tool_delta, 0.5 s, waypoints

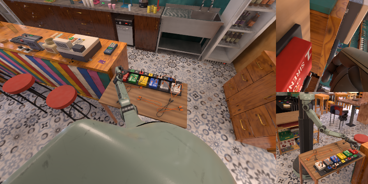R -150 725 769, 56 36 74, -80 0 60, 8, tips 22 37 128, 24 76 130, 8 53 90, -13 49 80. Base. Head 38 57. Camera 817, 0 84 55, 100 0 0

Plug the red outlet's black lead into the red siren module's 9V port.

R466498471501525501492t500501500i501500501m500500500r500500500 B500500500 E499500
